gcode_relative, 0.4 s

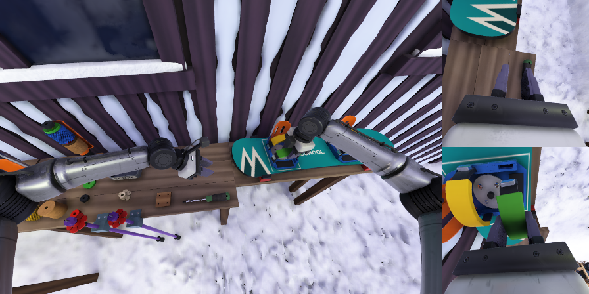R 537 -327 148, 1 6 -100, -99 -10 -2, 35. L 481 15 175, 0 -71 -71, -100 0 0, 26. Base. Head -6 55. Camera 232 -8 661, 57 -6 -82, -11 -99 0

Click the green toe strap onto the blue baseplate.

T1 G91 G1 X7.4 Y-8.1 Z-17.4 A-1.5 B0.7 C-3.7 S0.0
